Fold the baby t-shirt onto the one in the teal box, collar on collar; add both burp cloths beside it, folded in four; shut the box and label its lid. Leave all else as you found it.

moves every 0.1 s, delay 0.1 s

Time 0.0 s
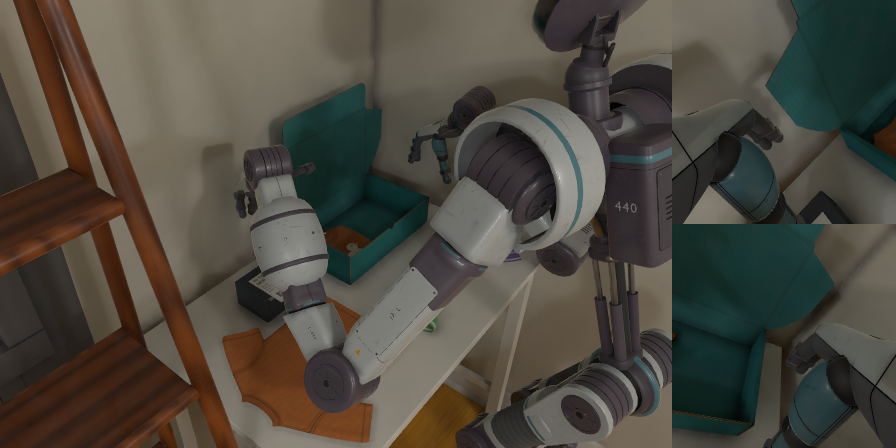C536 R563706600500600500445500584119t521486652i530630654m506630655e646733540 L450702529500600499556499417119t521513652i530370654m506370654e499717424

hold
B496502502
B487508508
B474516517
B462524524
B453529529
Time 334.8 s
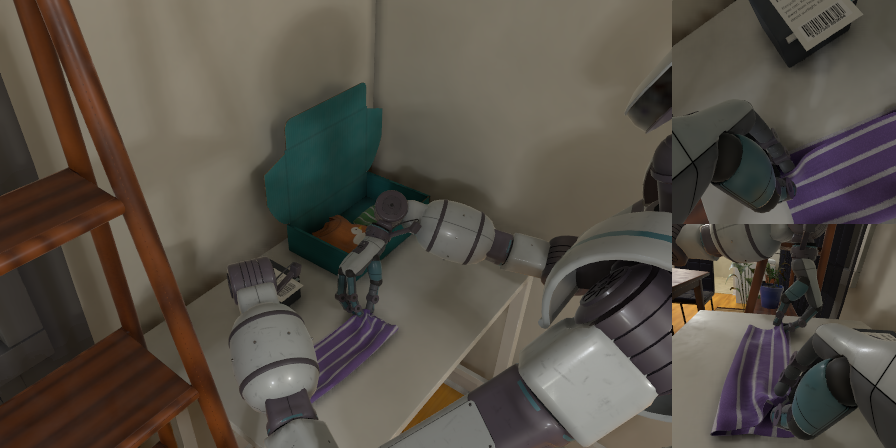C536 R512743497508588454413483453012t521541653i530574655m506574654e634719505 L467742454545582466563443447007t521456653i530428655m506427654e498702351

R500499501m500505500 Lt500507500i500493500m500494500
L500500500
hold
hold
R500500502501500502500t500499500 L498499502502500502500t500501500m500499500
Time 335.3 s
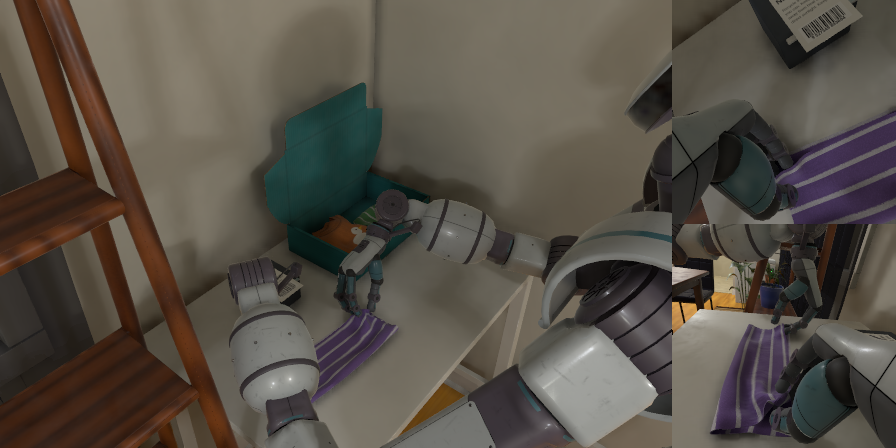C536 R512742497507589455413483453021t521537653i530579655m506579655e634719506 L467742454545583466563444446021t521463653i530421655m506421654e498702351

R500499506502500503500i500501500 L496499504503500505500t500502500i500499500m500498500
R501498509503500504500t500498500m500501500 L493499505504500507500
R501497511505500505500 L492499506506500509500i500498500m500498500
R501497512505500506500i500501500m500502500 L491499507507501510500t500501500
R500496513505500507500t501499500i500501500 L491498507507501510500
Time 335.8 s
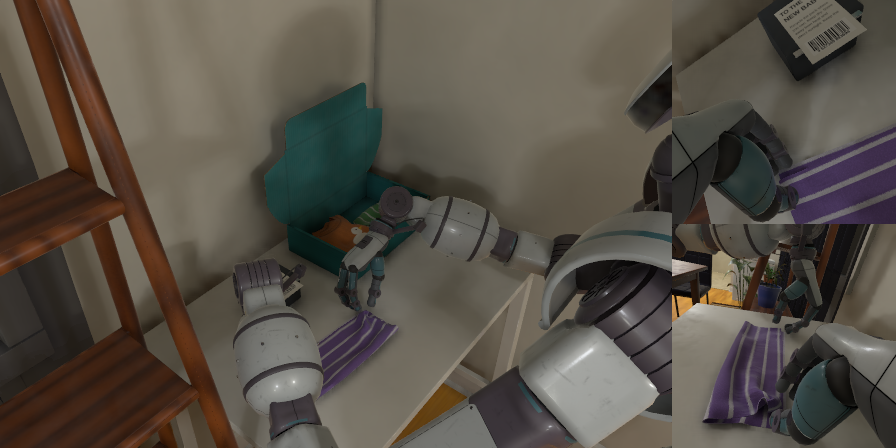C536 R512742501501592460415480452024t521536653i530580655m505580655e637719506 L463741457535590473569456442025t521465653i530419655m506419654e498702348

R501496514505500507500 L489497508506500509500
R501494514506500507500 L488496508506500509500
R502493511506500507500 L489496506505501508500
R501492507505500507500 L493495503505501507500
R501491503504500505500 L496493500504501506500
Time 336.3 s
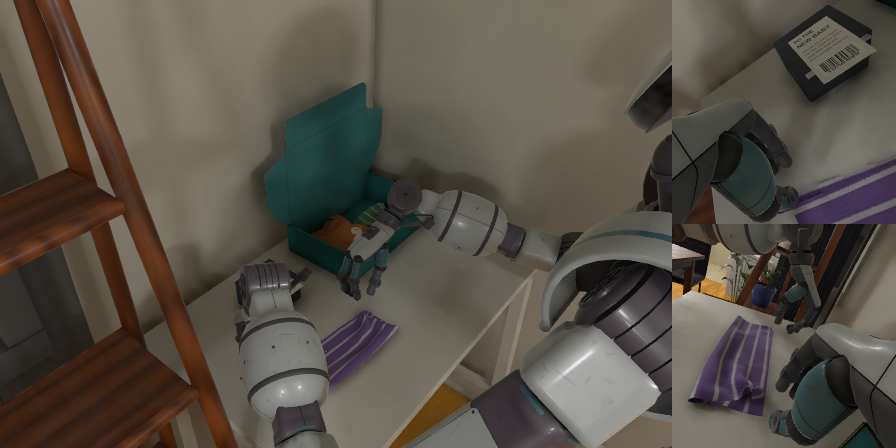C536 R513739508490595470417475450026t522535653i530581655m505581655e641718508 L457740461521596483573473437026t521465653i530419655m506418654e499703345

R500490501503500504500 L499492497503502504500
R501490499502500503500 L499490496503502503500
R501491499502500502500 L499490495503502503500
R502491499502500502500 L498489494503502503500e498494486
R502490499502500503500 L499487493503502503500
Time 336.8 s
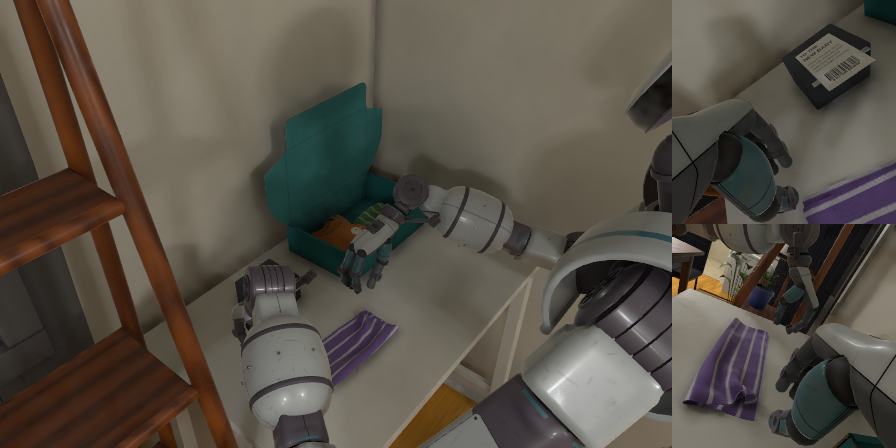C536 R513734509484595475419472448026t522535653i530581655m505581655e644718509 L456735460513598488573483434026t521465653i530419655m506418654e500702340

R503490498502500503500 L499486492503502503500
R503489497502500503500 L501485491503502503500
R504490496502500502500 L501483490502502503500
R504490496502500502500e504502498 L502482489502502503500
R504491497501500502500 L502486490502502502500
